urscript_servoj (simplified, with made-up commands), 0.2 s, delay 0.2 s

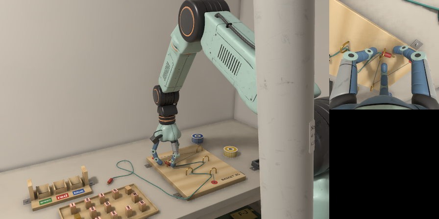R joints 18 48 87 3 42 -5, 504 -177 37, -6 1 -100, 96 -26 -6, 46, tips 0 -27 147, 28 16 147, -29 17 147. Torso joints 285. Base. Camera -174 483 548, 69 -65 -31, -69 -72 -2
servoj([0.3186, 0.8353, 1.5180, 0.0503, 0.7298, -0.0889])
rq_move(172)
set_thumb([0.000, -0.027, 0.147])
set_index([0.028, 0.016, 0.147])
set_middle([-0.029, 0.017, 0.147])
set_torso([0.285])
set_base([0.000, 0.000, 0.0000])

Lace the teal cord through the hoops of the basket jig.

rq_move(192)
set_thumb([0.000, -0.040, 0.146])
set_index([0.013, 0.007, 0.148])
set_middle([-0.015, 0.009, 0.148])
